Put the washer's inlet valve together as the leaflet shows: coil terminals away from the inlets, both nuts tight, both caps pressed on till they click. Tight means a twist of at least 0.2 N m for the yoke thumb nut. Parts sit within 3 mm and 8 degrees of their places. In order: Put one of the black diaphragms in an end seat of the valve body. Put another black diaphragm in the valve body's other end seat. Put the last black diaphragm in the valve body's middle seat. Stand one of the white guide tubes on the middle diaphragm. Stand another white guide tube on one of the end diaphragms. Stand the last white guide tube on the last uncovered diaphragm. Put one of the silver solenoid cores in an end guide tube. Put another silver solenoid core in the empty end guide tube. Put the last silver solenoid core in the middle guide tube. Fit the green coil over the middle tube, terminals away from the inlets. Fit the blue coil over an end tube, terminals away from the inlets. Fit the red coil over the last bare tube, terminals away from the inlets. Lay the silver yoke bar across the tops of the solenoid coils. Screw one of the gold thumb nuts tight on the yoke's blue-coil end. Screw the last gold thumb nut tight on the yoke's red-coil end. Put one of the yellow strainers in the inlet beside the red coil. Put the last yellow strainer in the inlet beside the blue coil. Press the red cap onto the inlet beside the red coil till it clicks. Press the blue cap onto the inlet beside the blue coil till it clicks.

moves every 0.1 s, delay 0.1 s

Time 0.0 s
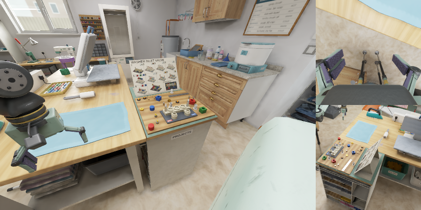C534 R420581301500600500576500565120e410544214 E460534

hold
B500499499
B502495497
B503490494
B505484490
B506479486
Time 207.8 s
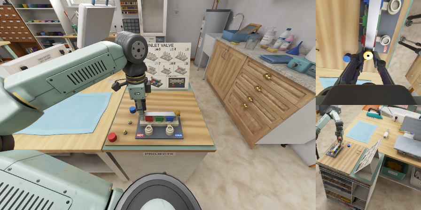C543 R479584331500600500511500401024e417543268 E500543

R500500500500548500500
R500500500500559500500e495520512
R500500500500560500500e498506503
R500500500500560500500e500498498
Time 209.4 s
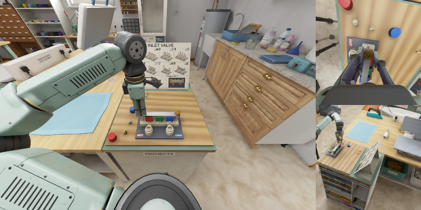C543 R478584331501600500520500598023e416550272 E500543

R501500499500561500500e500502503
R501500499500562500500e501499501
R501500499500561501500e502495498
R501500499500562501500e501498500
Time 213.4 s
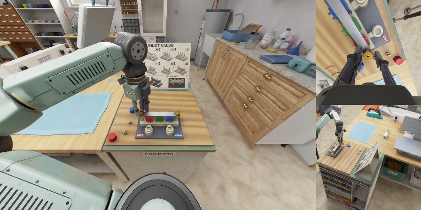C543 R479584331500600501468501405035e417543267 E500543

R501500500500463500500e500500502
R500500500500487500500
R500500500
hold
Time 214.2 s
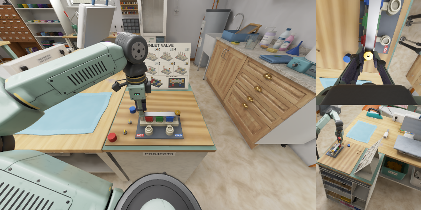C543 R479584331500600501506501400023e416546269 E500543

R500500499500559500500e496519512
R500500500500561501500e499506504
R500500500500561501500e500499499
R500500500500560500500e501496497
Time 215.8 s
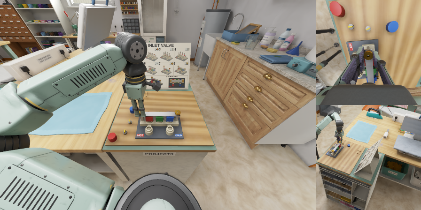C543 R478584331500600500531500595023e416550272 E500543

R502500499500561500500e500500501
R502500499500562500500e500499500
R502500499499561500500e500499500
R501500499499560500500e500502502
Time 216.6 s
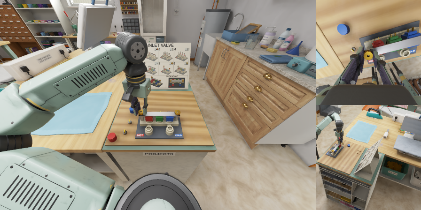C543 R479584331500600500590500455023e415553274 E500543

hold
hold
R500500499500500500511
hold
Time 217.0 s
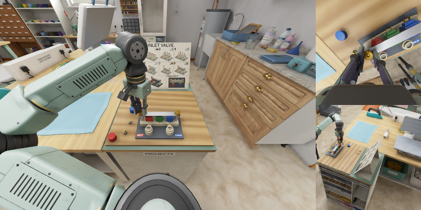C543 R479584331500600501587500451024e415553274 E500543

hold
hold
hold
hold
R500500500499487500500
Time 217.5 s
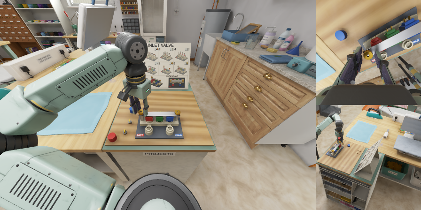C543 R479584331500600500587500451035e415553274 E500543

R500500500499463500500e504478486
R500500499500445500500
R500500499501440500500e506476484
R500500500500439500500e502490493
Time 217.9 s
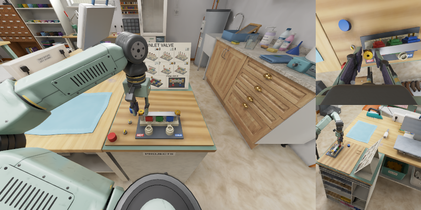C543 R479584331500600500600501505035e417544268 E500543

R500500501500438500500e501495496
R500500500500439500500e501498498
R500500500500439500500e499501499
R500500500500440500500e498504501
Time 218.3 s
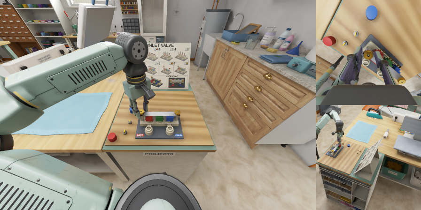C543 R479584331500600499549501587035e417543267 E500543

R500500500500439500500e498504501
R500500500501439500500e500499498
R500500500501439500500e501497497
R500500500500439500500e500500499
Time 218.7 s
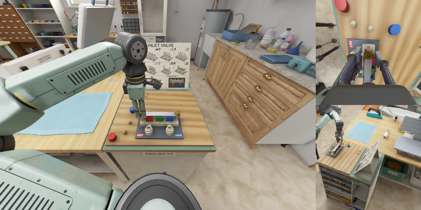C543 R479584331500600500463500593034e417543267 E500543

R500500500500439500500e499503501
R500500500500439500500e498504502
R500500500500440500500e500499499
R500500500500439500500e501497498
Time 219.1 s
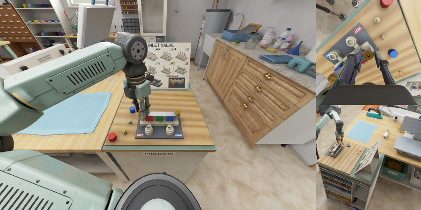C543 R479584331500600500409500541034e417543267 E500543

R500500500500439500500e500499499
R501500500500439500500e499502501
R501500500500440500500e499503502
R500500500500438500500e500500500
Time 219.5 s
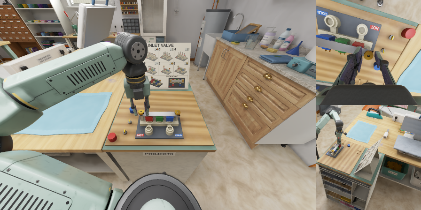C543 R479584331500600500411500455034e417543267 E500543

R500500500500439500500e500498499
R500500500500439500500e500499500
R500500500500439500500e500501501
R500500500500453500466e500502502
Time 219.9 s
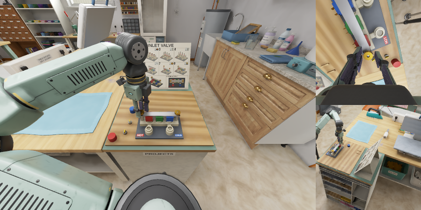C543 R479584331500600500490500401034e417543267 E500543

R500500500500476500500
hold
R500500500500499500500
hold
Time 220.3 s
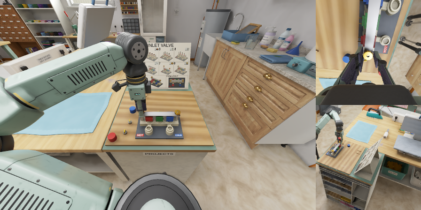C543 R479584331500600500511500401024e417543267 E500543

hold
hold
hold
R500500500500514500500
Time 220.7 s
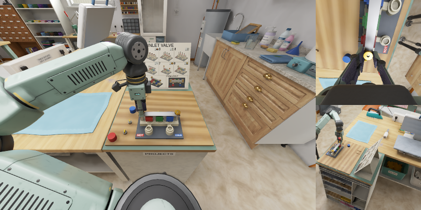C543 R479584331500600500512500401023e417543267 E500543

R500500500500537500500e493523514
R500500500500554500500e494521513
R500500500500561500500e497512508
R500500500500560500500e499504502
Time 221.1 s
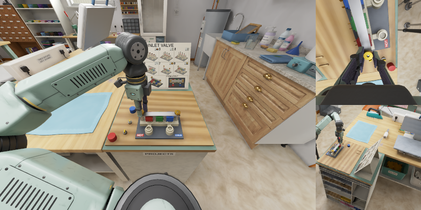C543 R479584331500600500457500410023e416550272 E500543

R500500500500561500500e500502501
R501500500500560500500e500500500
R501500500500561500500e500499499
R501500500500562500500e501496498
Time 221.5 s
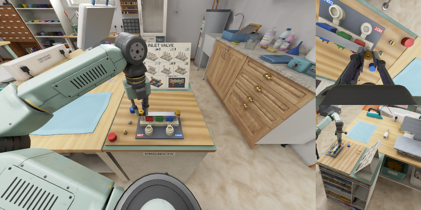C543 R479584331500600501403500476023e415551272 E500543

R501500500500562500500e500501501
R501500500500561500500e500501502
R502500500500561500500e501498500
R502500500500562500500e501498500
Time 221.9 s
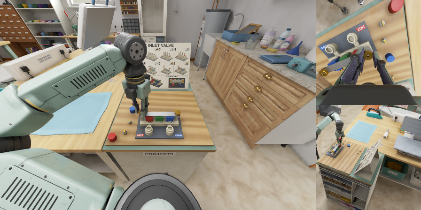C543 R478585331501600500428500570023e415550272 E500543

R502500500500561500500e501500502
R502500500500562500500e500499501
R502500499500562500500e500499500
R502500499500562500500e501499501
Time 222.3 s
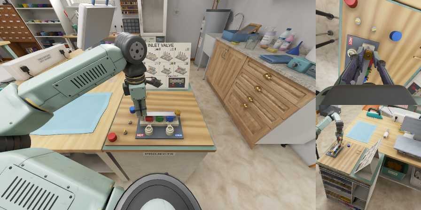C543 R478585331500600500497500600023e415550272 E500543

R502500499500561500500e501497499
R502500499500560500500e500501501
R502500499499561500500e500502503
R501500498499561500500e500499500
